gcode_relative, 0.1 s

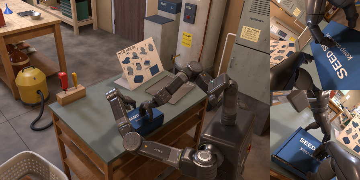R 486 -5 954, -2 0 -100, 97 -25 -2, 50, tips 16 15 124, 21 80 125, 4 80 125, -12 83 122, -28 85 109. L 622 -6 927, 16 -9 -98, 19 98 -6, 96, tips 16 8 123, 22 -106 124, 4 -106 125, -13 -107 122, -28 -105 102. Base. Camera -87 936 1874, 48 -68 -55, -81 -58 2

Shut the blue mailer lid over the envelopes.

T1 G91 G1 X0.5 Y0.3 Z0.2 A0.0 B0.0 C0.0 S46.3
T1 M100 (thumb) -0.5 -2.2 -0.1
T1 M100 (index) -0.8 1.9 0.0
T1 M100 (middle) 0.0 1.2 0.1
